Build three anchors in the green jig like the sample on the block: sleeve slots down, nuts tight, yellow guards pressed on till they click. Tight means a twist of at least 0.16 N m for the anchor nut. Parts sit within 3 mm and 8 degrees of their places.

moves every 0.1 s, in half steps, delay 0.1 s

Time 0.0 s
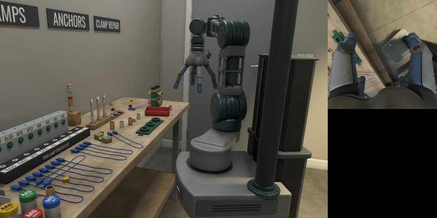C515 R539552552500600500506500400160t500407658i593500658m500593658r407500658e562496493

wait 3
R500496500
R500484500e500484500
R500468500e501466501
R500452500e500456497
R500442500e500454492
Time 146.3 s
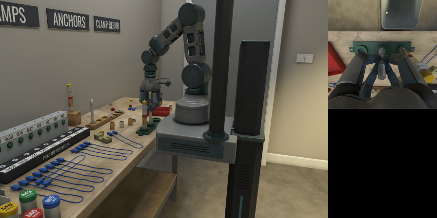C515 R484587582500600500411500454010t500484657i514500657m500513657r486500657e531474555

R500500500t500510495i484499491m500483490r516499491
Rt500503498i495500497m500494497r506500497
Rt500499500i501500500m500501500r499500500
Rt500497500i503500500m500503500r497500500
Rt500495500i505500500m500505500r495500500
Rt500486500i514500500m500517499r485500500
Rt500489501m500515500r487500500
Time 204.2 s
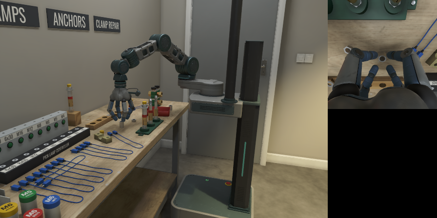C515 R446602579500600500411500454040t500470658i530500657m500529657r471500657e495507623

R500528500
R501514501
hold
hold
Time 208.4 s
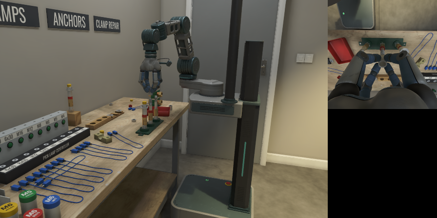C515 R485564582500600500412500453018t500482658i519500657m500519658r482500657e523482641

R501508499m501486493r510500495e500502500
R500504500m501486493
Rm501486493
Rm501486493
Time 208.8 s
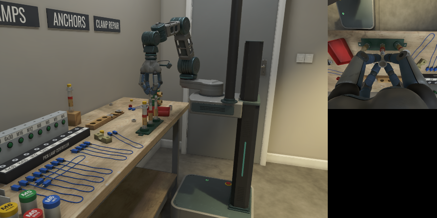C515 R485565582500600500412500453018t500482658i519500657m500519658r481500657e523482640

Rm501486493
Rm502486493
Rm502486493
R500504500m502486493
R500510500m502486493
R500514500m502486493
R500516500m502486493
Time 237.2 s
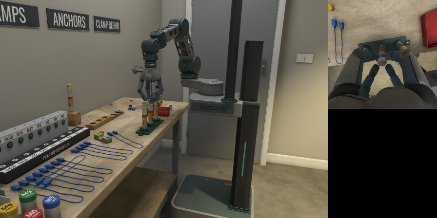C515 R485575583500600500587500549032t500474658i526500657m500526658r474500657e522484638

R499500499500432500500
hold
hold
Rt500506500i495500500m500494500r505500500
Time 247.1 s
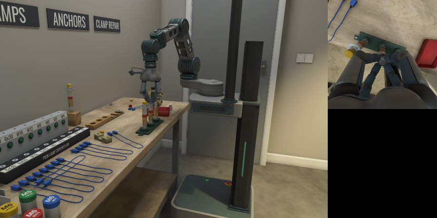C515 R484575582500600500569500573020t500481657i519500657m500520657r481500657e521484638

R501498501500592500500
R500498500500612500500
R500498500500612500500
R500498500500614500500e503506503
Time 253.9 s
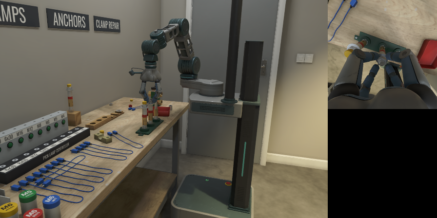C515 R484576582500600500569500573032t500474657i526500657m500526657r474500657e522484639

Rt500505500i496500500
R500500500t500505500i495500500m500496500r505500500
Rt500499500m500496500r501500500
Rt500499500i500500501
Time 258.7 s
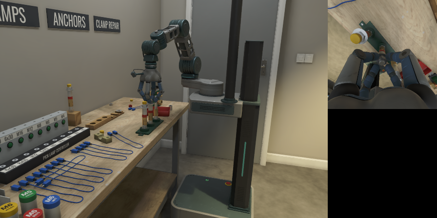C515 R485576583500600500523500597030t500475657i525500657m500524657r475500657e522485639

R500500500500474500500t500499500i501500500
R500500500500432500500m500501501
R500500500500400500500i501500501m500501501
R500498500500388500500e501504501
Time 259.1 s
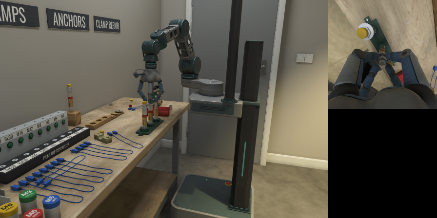C515 R485576582500600500482500598032t500474657i526500657m500525657r474500657e522485639

R499498501500386500500
R499500501500386500500
R500500500500386500500
R501500499500386500500
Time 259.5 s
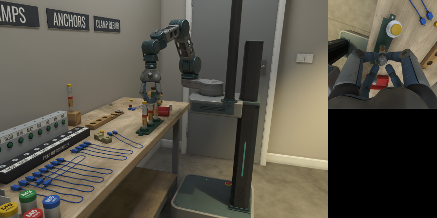C515 R485576583500600500415500553033t500474657i526500658m500526658r474500657e522485639

R500498500500386500500
R499500501500386500500
R500500500501386499500
R501500499500388500500e501506501
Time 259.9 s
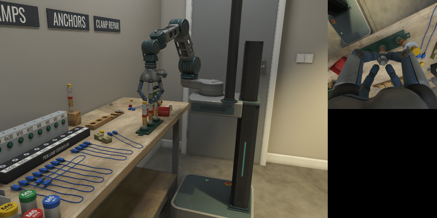C515 R485576583500600500403500474033t500474657i526500658m500526658r474500657e522484639

R500500500500388500500
R500500503501386501500
R499500499501386501500
R500500497500386500500
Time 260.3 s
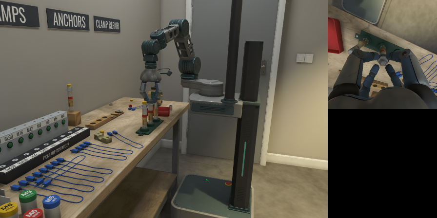C515 R484576582500600500453500412033t500474657i526500658m500526658r474500657e522485639

R500500500500386500500
R500500503500386500500
R500500500500386500500
R501500499500388500500
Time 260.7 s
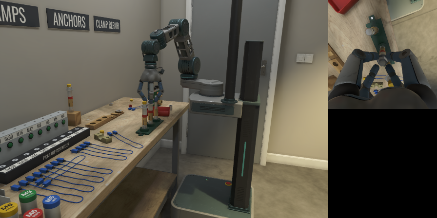C515 R484576582500600500533500406033t500474657i526500658m500526658r474500657e521484639

R500500500501388501500
R501500501501386501500e506502503
R500498500500386500500
R501498501500386500500
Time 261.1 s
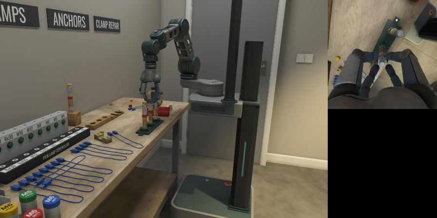C515 R485576582500600500592500460033t500474657i526500658m500526658r474500657e522484638

R500500500500386500500
R500502500500386500500
R500500500500386500500
R500500500500386500500
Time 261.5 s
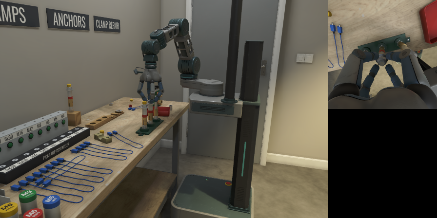C515 R485576582500600500592500540033t500474657i526500658m500526658r474500657e521484638

R500500500499412501500
R499500501499456501500
R500498500500488500500
hold
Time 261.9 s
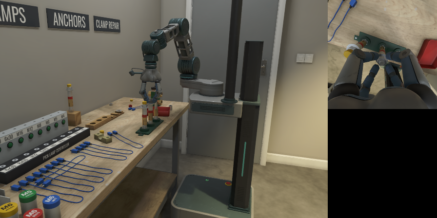C515 R485576583500600500568500573033t500474657i526500658m500526658r474500657e521483638

R500500500t500505500i494500500m500495500r504500501
hold
Rt500505500i494500500m500495500r504500500
Rt500499500i494500500m500495500r505500500
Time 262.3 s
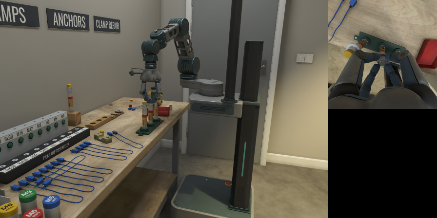C515 R484576582500600500569500573024t500478658i521500658m500522658r478500658e521483638

Rt500499500i494500500m500495500r506500500
Rt500502499i498500499m500498499r501500499
Rt500506498i493500496m500493497r507500497
Rt500510496i487500492m500488493r512500493
Rt500511495i483500491m500484492r516500492
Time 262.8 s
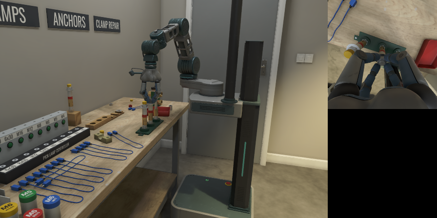C515 R484576582500600500569500573021t500479657i519500657m500519657r480500657e521483638

Ri484500492
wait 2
R500498500500546500500t500515493i477500487m500478487r523500487e503506503
R500498500500592500500t500520489i469500480m500470481r530500481
R501498501500612500500t500521488m500470480r531500480
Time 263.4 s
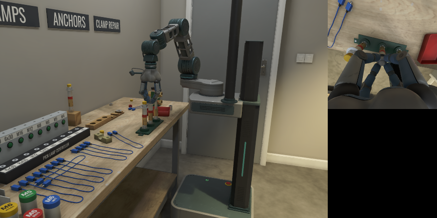C515 R485576583500600500588500548020t500480657i518500657m500519657r480500657e521484638

R500498500500612500500
R500498500500614500500t500520489
R500498500500614500500
R500498500500614500500
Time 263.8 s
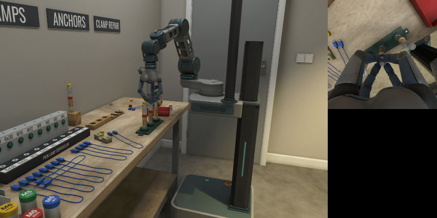C515 R485576582500600500595500469019t500480656i518500657m500518657r480500657e521484638

R500498500500614500500e503506503
R500498500500614500500
R501498501500614500500
R500498500500614500500
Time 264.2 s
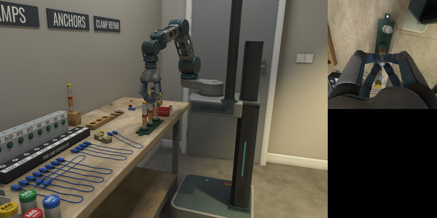C515 R485576582500600500542500409019t500480656i518500657m500518657r480500657e522485638

R500498500500614500500
R499498501500614500500
R499498501500614500500
R500498500500614500500
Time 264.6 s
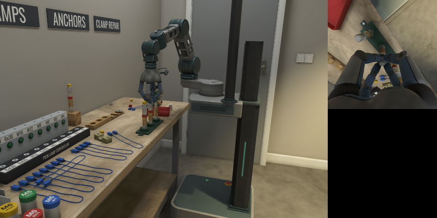C515 R484576582500600500462500408019t500480656i518500657m500518657r480500657e521484638

R501498501500614500500e503506503
R501498501500614500500
R500498503500614500500
R500498500500614500500i469501480m500470481r530501481
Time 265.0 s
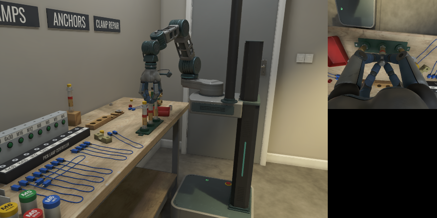C515 R485576582500600500406500465019t500480656i518500657m500518657r480500657e522485638

R500498500500614500500
R500498500500614500500i469501480r530501481
R500498500500614500500i469501480r530501481
R500498500500614500500i469501480r530501481
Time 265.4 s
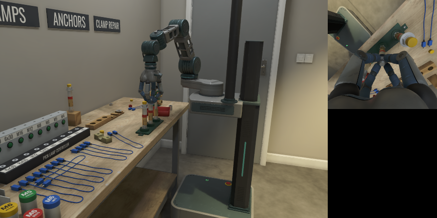C515 R484576582500600500411500546019t500480656i518500657m500518657r480500657e521485638

R501498501500614500500i469501480r530501481e503506503
R501498501500614500500i469502480r530502481
R501498501500612500500i469502480r530502481
R500498500500612500500i469502480r530502481
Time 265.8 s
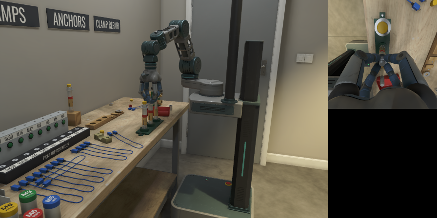C515 R484577582500600500472500596019t500480656i518500657m500518657r480500657e522486639

R500498500500606500500t500516492i476501486m500477487r524501487
R501498501500570500500t500505498i491500496m500492496r508500496
Rt500499500i501500500m500501500r499500500
Rt500497500i503500500m500503500r497500500
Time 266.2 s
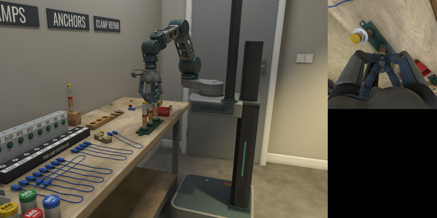C515 R484576582500600500523500597022t500479657i519500658m500520657r479500657e522486639

Rt500496500i504500500m500504500r496500500
hold
hold
Ri503500500m500502500
R500500500500494500500i503500500m500502500r499500500
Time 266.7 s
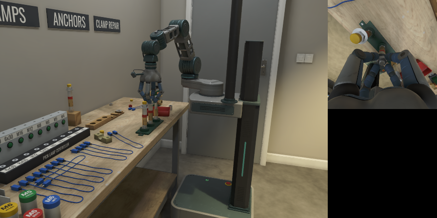C515 R485576583500600500523500597029t500475657i523500658m500523657r476500657e522485639

R500500500500456500500m500502500r499500500
R500500500500414500500t500499500
R500500500500392500500r499500500
R500500500500390500500
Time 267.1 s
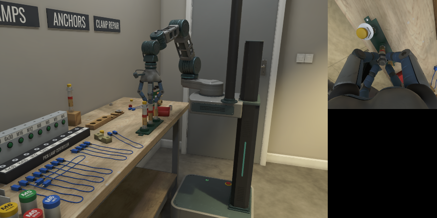C515 R485576582500600500482500598032t500475657i525500658m500525657r475500657e522485639

R500500500500390500500e503504503
R500500500500388500500
R500498500500388500500
R500500500500388500500
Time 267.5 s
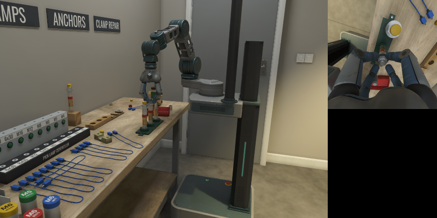C515 R485576583500600500417500556032t500474657i526500658m500526657r474500657e522485639

R500500500500388500500
R500500500500390500500
R500500500500390500500
R500500500500388500500
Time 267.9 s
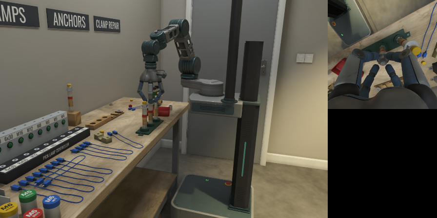C515 R485576582500600500402500479032t500474657i526500658m500526657r474500657e522485638

R500500500500388500500
R500500500500390500500e501506501
R500500500501390501500
R501498501501388501500
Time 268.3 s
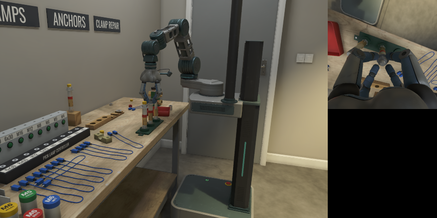C515 R484576582500600500448500415032t500474657i526500658m500526657r474500657e522485639

R500498500500388500500
R500500500500388500500
R500500500500390500500
R500500500501390501500
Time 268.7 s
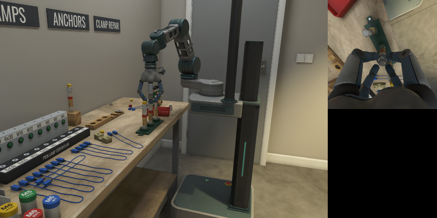C515 R485576582500600500526500403032t500474657i526500658m500526657r474500657e521484638

R500500500501388501500
R500500500500388500500
R501500501500390500500e501504501
R500500500500390500500
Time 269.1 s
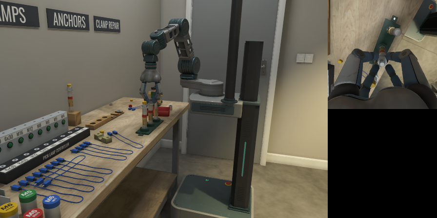C515 R485576582500600500587500451032t500474657i526500658m500526657r474500657e521484638

R501500501500388500500
R500500500500396500500
R500500500500434500500
R500498500500474500500
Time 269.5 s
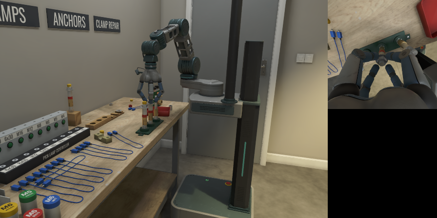C515 R485576582500600500597500524032t500474657i526500658m500526657r474500657e521484638

hold
Rt500504500i495500500m500496500r505500500
hold
Ri495500500m500496500
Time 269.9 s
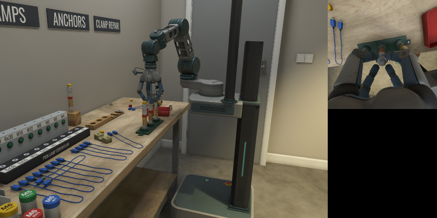C515 R485576582500600500596500529029t500476657i524500658m500524657r476500657e521484638

Rt500504500i494500500m500496500r505500500
Rt500504500i494500500m500496500r505500500
Rt500499500i499500500m500495500r500500499
Rt500507497i488500494m500489495r512500494
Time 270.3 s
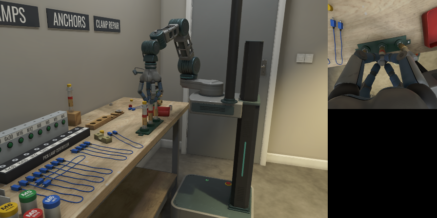C515 R485576582500600500596500529023t500478658i520500659m500521658r479500658e521484638

Rt500515492i476500485m500478487r524500486
Rt500522488i467500479m500470480r533500480
Rt500520488i469500479
hold
Rt500519489
hold
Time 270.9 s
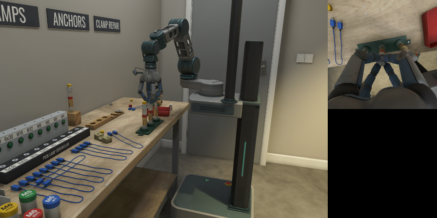C515 R485576582500600500596500529019t500480656i518500657m500518657r481500657e521484638

hold
R500500500500546500500
R500500500500592500500
R500500500500612500500
R500500500501614501500e506506503
